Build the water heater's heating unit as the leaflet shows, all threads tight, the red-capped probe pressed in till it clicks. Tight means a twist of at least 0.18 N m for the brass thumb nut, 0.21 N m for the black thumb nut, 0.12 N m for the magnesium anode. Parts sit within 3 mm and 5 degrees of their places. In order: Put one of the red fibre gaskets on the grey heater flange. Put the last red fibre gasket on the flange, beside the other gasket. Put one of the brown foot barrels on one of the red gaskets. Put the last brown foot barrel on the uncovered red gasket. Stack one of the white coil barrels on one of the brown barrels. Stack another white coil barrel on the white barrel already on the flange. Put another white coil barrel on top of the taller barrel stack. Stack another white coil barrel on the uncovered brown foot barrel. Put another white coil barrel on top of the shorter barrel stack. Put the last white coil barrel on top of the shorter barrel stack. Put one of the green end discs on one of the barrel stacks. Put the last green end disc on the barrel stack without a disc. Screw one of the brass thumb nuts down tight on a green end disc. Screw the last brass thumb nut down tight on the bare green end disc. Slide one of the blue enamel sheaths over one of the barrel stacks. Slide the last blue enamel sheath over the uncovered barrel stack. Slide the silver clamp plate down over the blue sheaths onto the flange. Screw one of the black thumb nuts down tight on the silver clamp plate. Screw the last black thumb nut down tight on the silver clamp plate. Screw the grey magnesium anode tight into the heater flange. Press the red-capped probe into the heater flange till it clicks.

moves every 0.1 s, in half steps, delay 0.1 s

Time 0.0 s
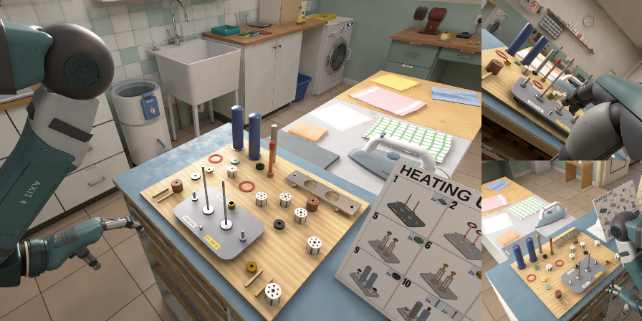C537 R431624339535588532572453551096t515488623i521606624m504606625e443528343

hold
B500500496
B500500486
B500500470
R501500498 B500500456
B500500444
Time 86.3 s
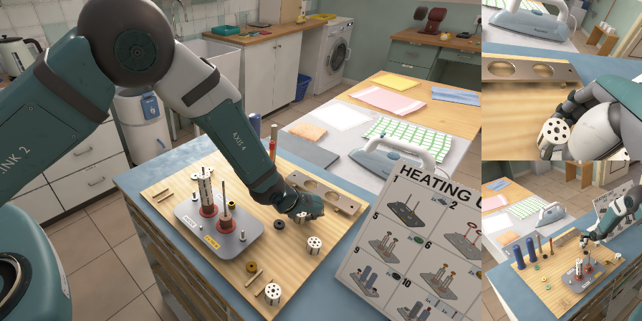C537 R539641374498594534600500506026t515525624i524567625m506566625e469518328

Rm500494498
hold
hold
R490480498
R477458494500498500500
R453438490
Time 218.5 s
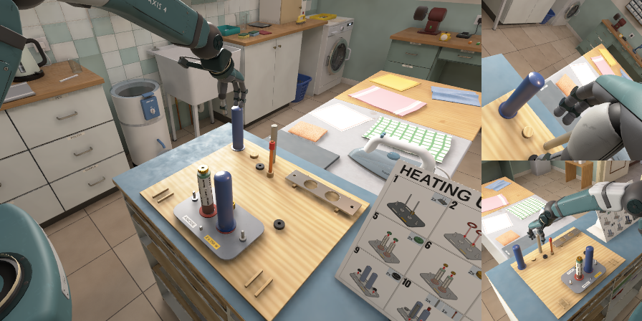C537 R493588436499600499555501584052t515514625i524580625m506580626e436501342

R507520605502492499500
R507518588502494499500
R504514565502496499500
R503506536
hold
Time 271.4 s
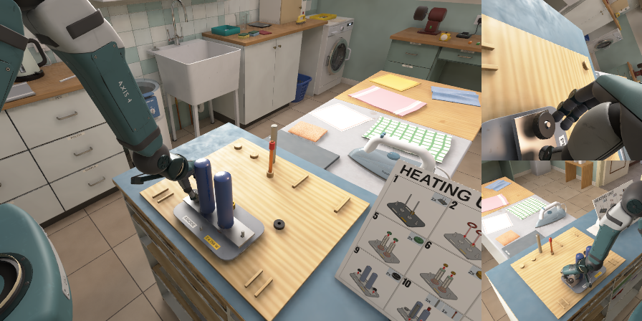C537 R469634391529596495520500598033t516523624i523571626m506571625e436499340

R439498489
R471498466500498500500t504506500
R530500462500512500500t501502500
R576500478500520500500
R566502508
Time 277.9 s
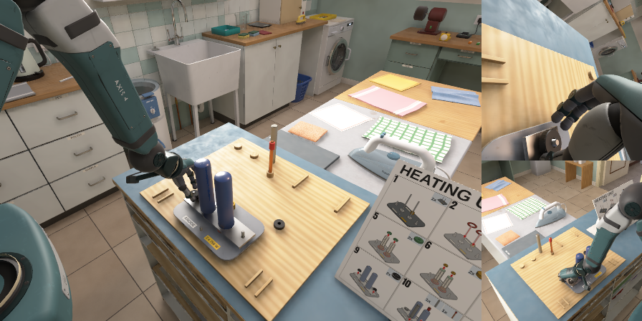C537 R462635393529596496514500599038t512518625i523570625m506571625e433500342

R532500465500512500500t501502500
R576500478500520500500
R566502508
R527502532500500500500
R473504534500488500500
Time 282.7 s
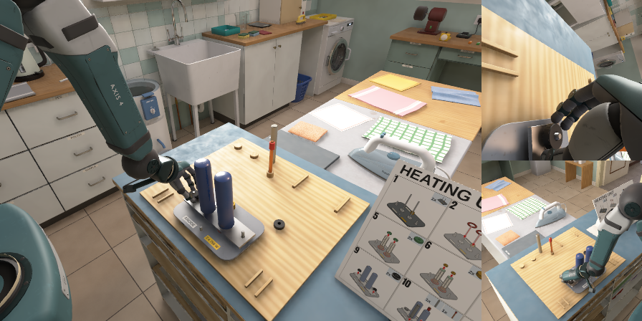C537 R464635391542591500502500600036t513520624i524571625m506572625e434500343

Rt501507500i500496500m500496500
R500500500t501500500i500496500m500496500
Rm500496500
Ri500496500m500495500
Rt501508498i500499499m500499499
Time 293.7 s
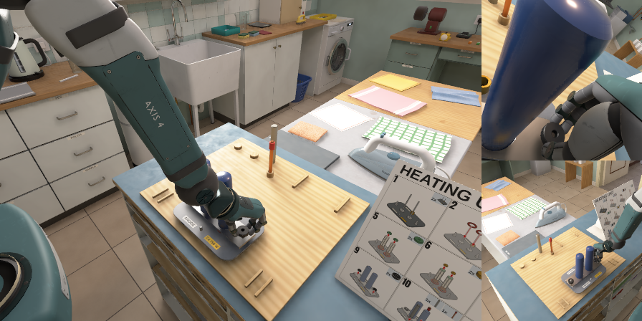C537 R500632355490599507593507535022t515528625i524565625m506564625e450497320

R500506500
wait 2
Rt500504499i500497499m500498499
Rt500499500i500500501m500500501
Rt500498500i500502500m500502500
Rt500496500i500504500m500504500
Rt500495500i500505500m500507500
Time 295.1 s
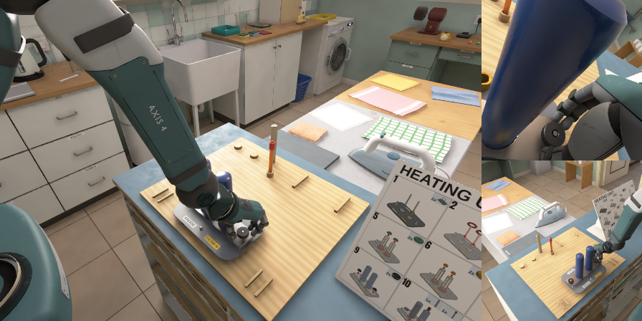C537 R500633355490599507593507536034t514522625i524571626m506571625e451498321

R500498502504498491500
R489500510501494494500
R469500525500490498500
R474500506500496498500
R505500454500512500500
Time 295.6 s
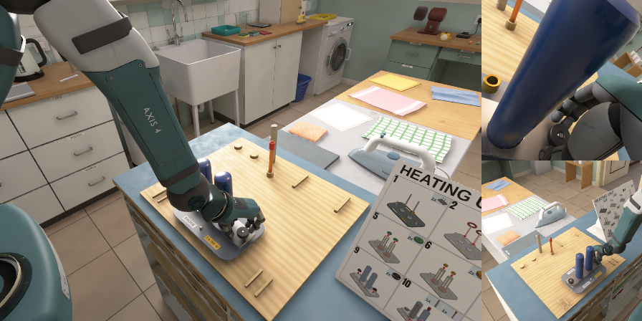C537 R497633357495599509592500540034t515523625i524571626m506572626e450498322

R532502438500518500500m500495499
R545502470
R532500522500498500500
R499500562500486500500m500501500
R469500558500484500500m500501500
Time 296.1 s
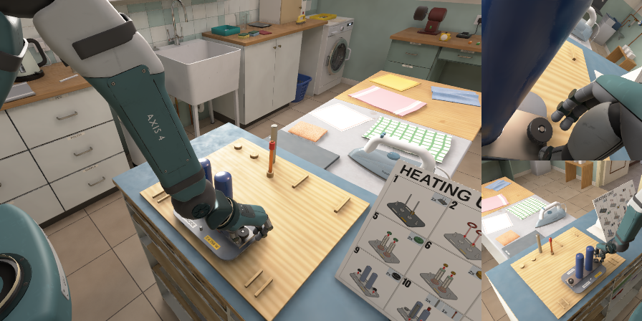C537 R503633353497599510594500535033t515522625i524571626m506570625e453498320

R454500528500488500500t504505500
R468502480500500500500
R502500433500516500500
R533500432500520500500
R545502470500512502500m499494499
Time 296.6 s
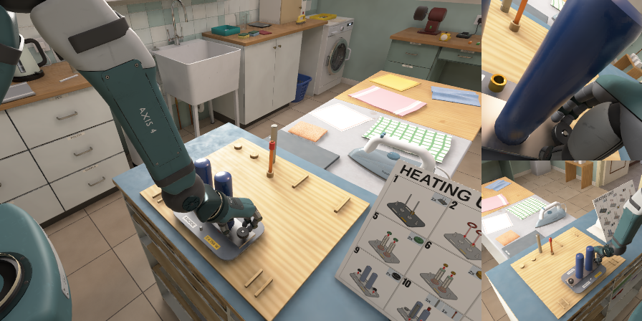C537 R497633354497599510592499538036t515523625i524573626m507576626e451497321

R532500522500498500500i499495499
R499500564500486500500i500499500m500499500
R468500560500484500500
R455500530500488500500
R468502480500500500500
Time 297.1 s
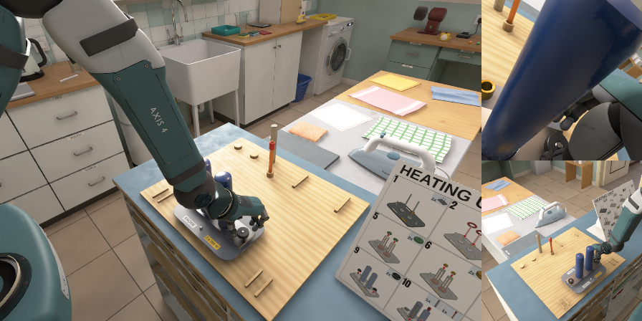C537 R500633359496599509592500540035t513520625i524571626m506570625e451499323

R503500431500516500500
R532500432500520500500
R542502471
R532500522500498500500i499495499
R501500562500486500500
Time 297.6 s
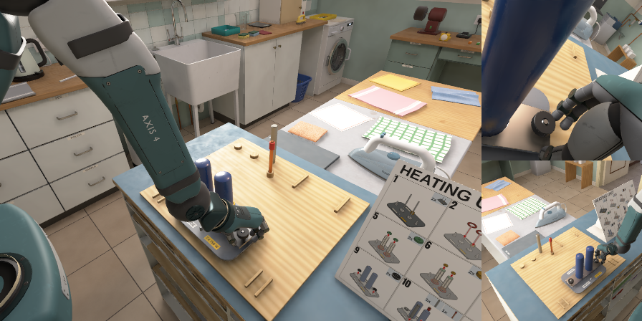C537 R502634350496599510594500533033t515523625i524572626m506571626e453498319

R468500560500484500500i500500499
R453500530500488498500i500501500
R468500480500500500500i500501500
R502500433500516500500
R532500432500520500500
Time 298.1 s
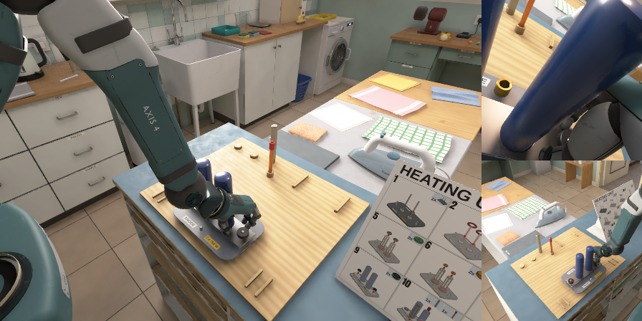C537 R496634358496599509591500541034t515523625i524571625m507572626e450498323

R545502470m499494498
R532500522500498500500i499495500
R500500564500486500500m500501500
R468500560500484500500m500501500
R453500530500488500500
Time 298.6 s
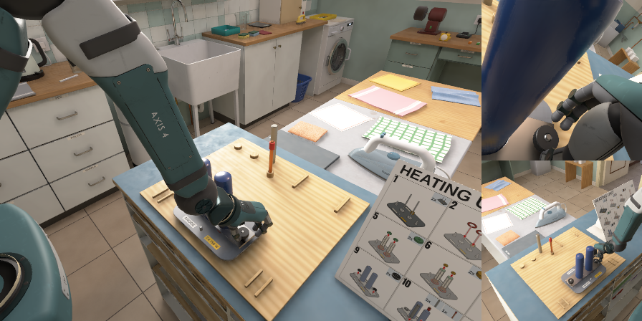C537 R502634356496599509593500538037t511519625i524571626m506570625e452499322

R468502480500500500500
R503500431500516500500
R532500432500520500500
R544502472i499498499m499494499
R532500522500498500500i498495499m500498500
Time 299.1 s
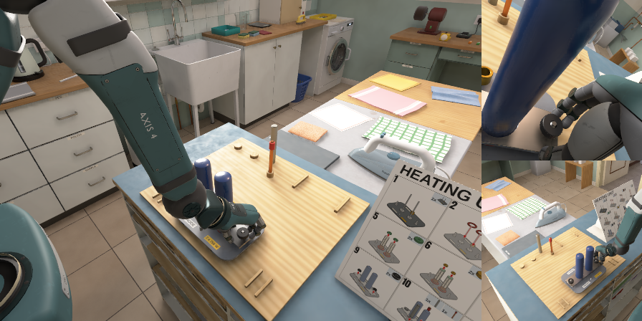C537 R499634351497599510594500535036t515523625i525575626m506572625e452498320

R499500562500486500500
R468500560500484500500
R455500530500488500500
R468500480500500500500i501501500
R503500431500516500500
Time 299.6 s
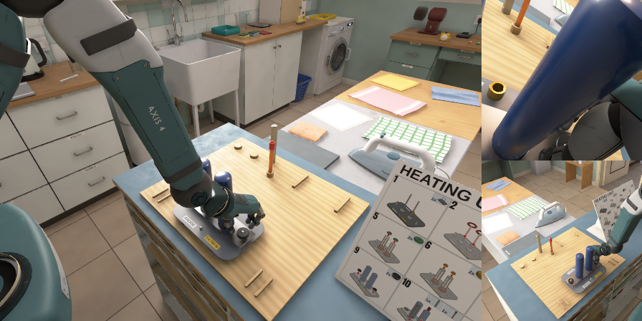C537 R498634360495599509591500542033t515522625i523570625m506570625e451499324

R532500432500520500500
R544502472i499498500
R531500524500498500500i498495500
R499500562500486500500i499498500
R480500549500488500500
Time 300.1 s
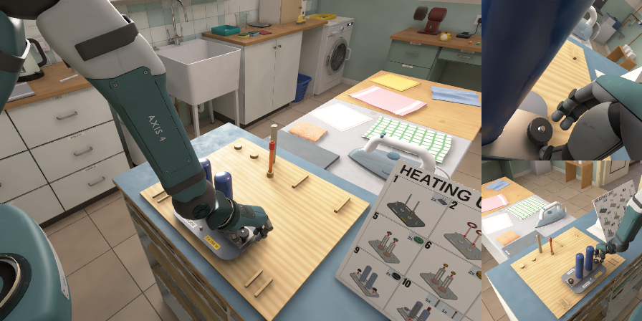C537 R503634353496599510594500535033t515523625i524571626m506571625e453499320

R484500504500498498500
R494500476500504500500t503505499
R499500481500504500500t501502499
R498500493
Rt500499500
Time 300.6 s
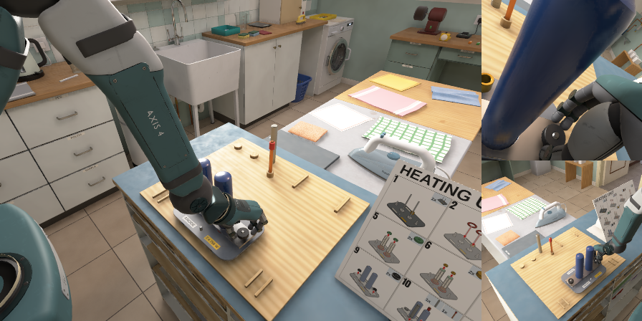C537 R500634355496599510593500538032t516524624i523570626m506571625e452499322

hold
R490500508500496500500
R471500526500490500500
R476500506500496500500
R503500453500512500500
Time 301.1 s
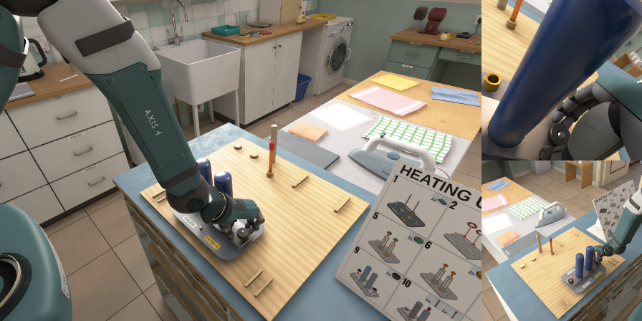C537 R497634357496599509591500540033t516523624i523570626m506572626e451498323

R530500437500518502500
R543500469500512502500i500498499m499494498
R532500522500498500500i500495499m500499500
R500502564500486500500
R469500558500484500500
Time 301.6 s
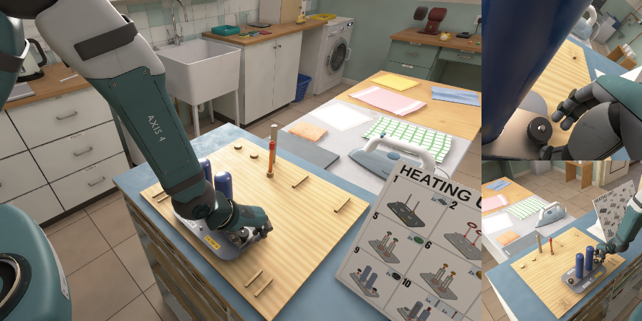C537 R503634353496599510594500534033t515523624i524571625m506570625e453499320

R454498528500488498500i500501500
R468500480500500500500t502503500
R502500433500516500500t500501500
R532502432500520500500
R542502471i499498500m499494498
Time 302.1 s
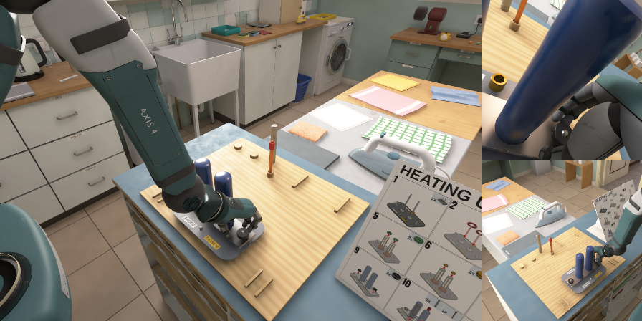C537 R497634354497599510593500538037t515523624i525573625m507576627e451498321

R532500522500498500500i498494499
R501500562500486500500i499498500
R471500559500484500500
R453500530500488500500t504504500m500501500
R466502479500500500500t503504500
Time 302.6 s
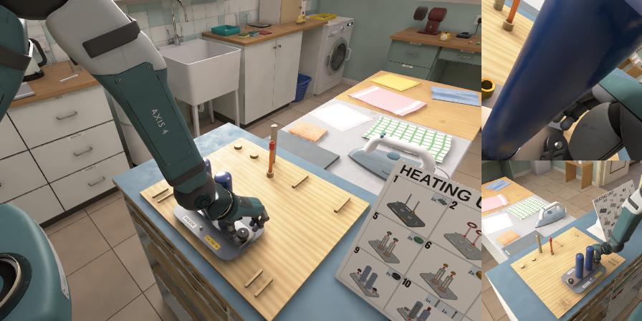C537 R500634359496599509592500540036t513520624i523570625m506570625e452499323

R502500433500516500500t501501500
R532500432500520500500m500498500
R542502471m499493499
R532500522500498500500i499495499m500498500
R501500562500486500500i500499500
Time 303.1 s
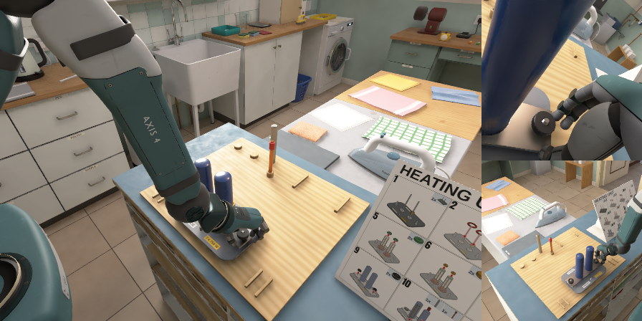C537 R501634350497599510594500533034t516523624i523572626m507571625e453498320

R471500559500484500500
R453500530500488500500
R466500479500500500500t502504500
R502498433500516500500t500501500
R532500432500520500500
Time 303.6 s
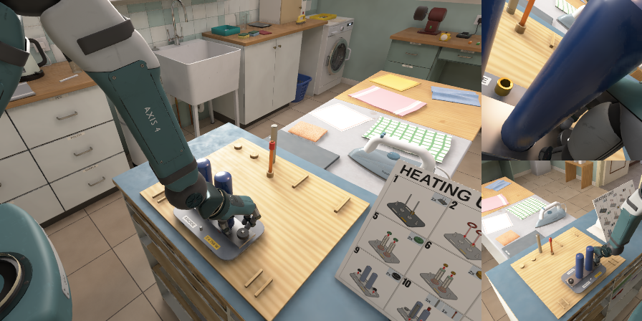C537 R496634358496599509591500541034t515523624i523571626m507572626e451498323

R545502470m499493498
R532500522500498500500i499494499m499498500
R499502564500486500500i500498500
R468500560500484500500m500501500
R454500528500488500500t505504500i500501500
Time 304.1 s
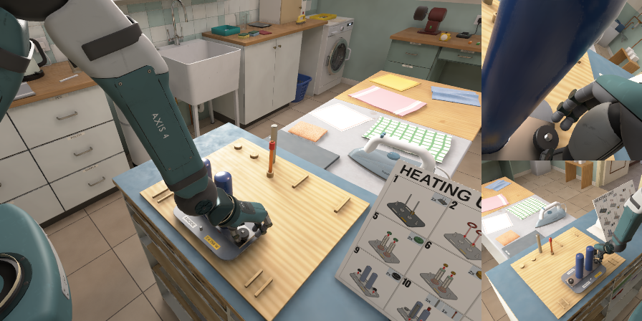C537 R502634356496599510593500538036t511519625i524570625m506570625e453499322

R468500480500500500500
R502500433500516500500t501501500
R532500432500520500500
R545502470m499493499
R532500522500498500500i499494499m500498500
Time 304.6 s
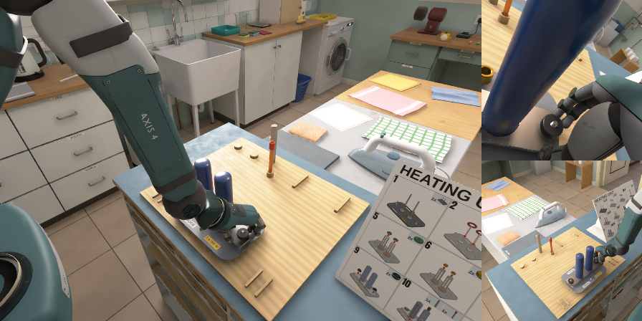C537 R499634351497599510594500535037t516523625i525575626m507572625e452498320

R499502562500486500500i500498500
R470500561500484500500
R453498530500488500500
R466500479500500500500
R503500431500516500500
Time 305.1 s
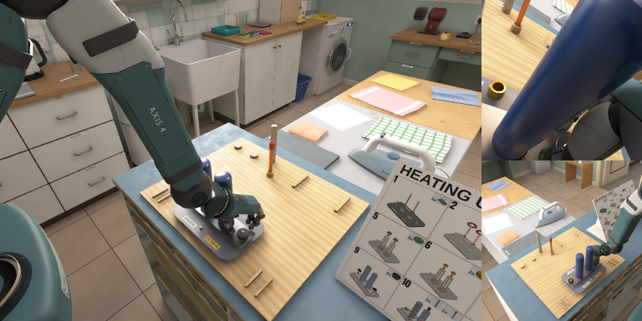C537 R497634360496599509591500542034t515522625i524570626m507570625e451499324

R532502432500520500500
R545502470500512502500
R532500522500498500500
R499500562500486500500
R468500560500484500500
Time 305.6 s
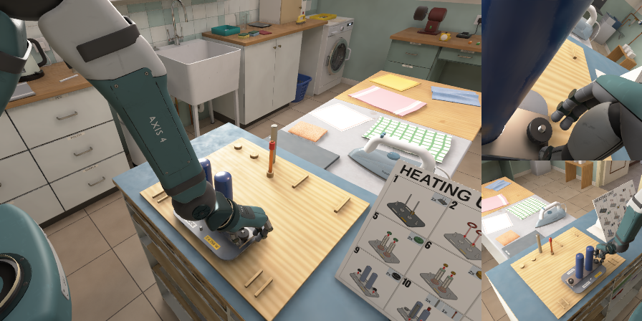C537 R503634352496599510594500534033t515522625i524571626m507571625e453499320

R456498528500488500500
R468500480500500500500
R502500433500516500500
R532502432500520500500
R543502469m499493498
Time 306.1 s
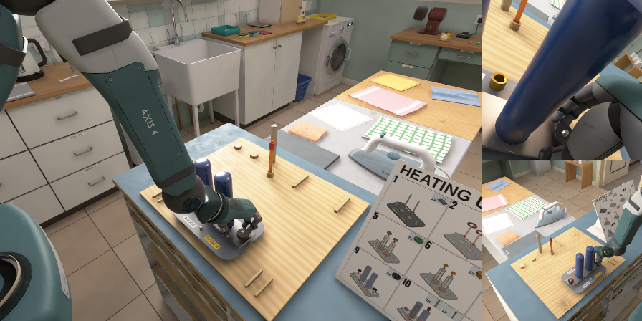C537 R497634354497599510593499538037t515522625i525572626m508577627e451498322

R532500520500498500500i498495499
R499502562500486500500m499500500
R481500551500486500500m500501500
R484498504500498500500i500501500
R492500475500506500500t504505499
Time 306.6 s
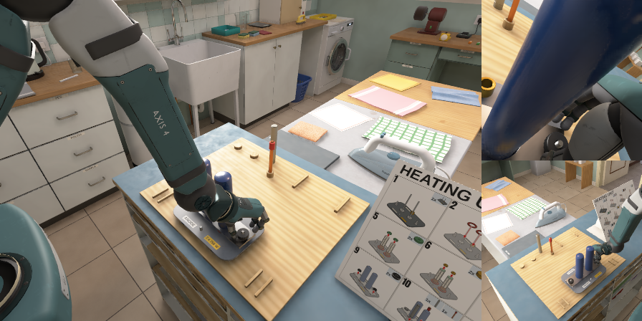C537 R501634358496599509592500540037t513519625i523570625m506571625e453500323

R497500479t501502499
hold
Rt499499500
R500500500500500500500
R500500502495490497500i500501500m500501500
